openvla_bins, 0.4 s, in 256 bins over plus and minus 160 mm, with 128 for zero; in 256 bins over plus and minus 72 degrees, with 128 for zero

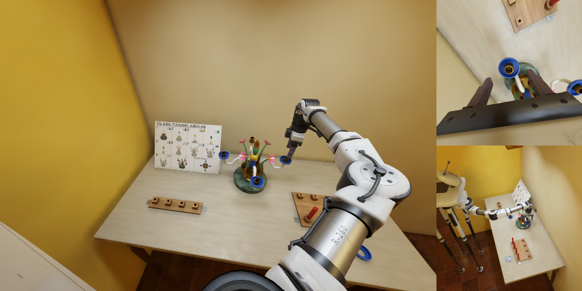R 348 26 713, -3 79 62, -35 57 -74, 74. Base. Camera 1485, 0 -79 -62

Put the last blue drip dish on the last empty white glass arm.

128 128 128 128 128 128 172 136 131 128
